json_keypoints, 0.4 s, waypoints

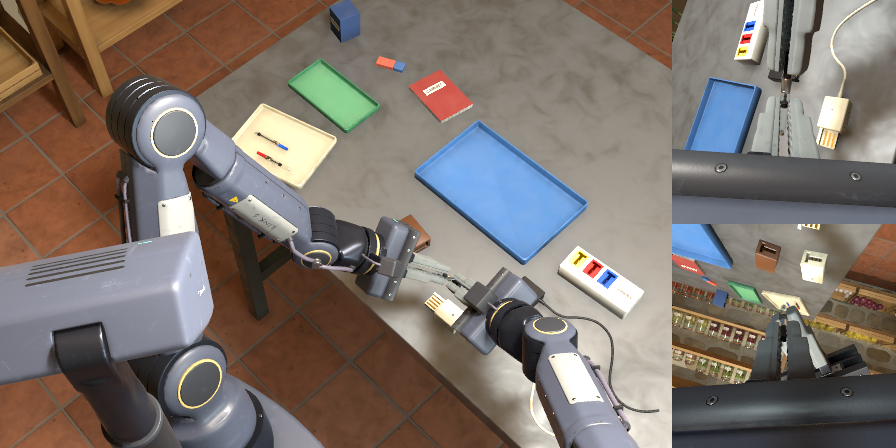R 468 83 974, 12 84 -54, -93 -9 -35, 5. L 468 126 954, 68 -46 -57, -73 -30 -62, 7. Camera -40 -347 2158, 31 45 -84, 79 -62 -4
{"right": {"points": [453.9, -17.4, 1038.0, 480.0, 84.1, 978.1, 456.7, 81.8, 969.2]}, "left": {"points": [386.3, 180.7, 1022.9, 458.0, 121.7, 945.8, 477.3, 129.5, 962.3]}}

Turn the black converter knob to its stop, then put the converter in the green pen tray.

{"right": {"points": [454.3, -17.3, 1038.4, 483.8, 85.7, 981.7, 453.7, 80.5, 966.7]}, "left": {"points": [386.3, 181.0, 1023.0, 460.4, 122.8, 948.0, 475.0, 128.7, 960.5]}}
